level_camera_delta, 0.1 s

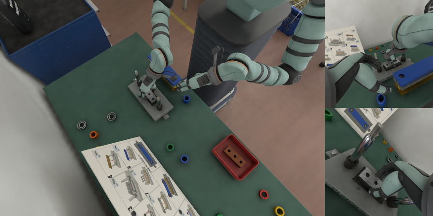R -95 697 340, 1 100 1, -79 1 -61, 33, tips 12 15 105, 19 61 105, 4 61 105. L 67 595 340, -40 82 41, 79 9 60, 60, tips 13 -3 104, 20 -75 105, 5 -75 106. Base. Camera 1560, -4 93 36, 100 5 0

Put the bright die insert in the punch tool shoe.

R504490503500500500508t500495500i500505500m500505500 L500500500500500500501t500500500i500499501m500500500 B500500500
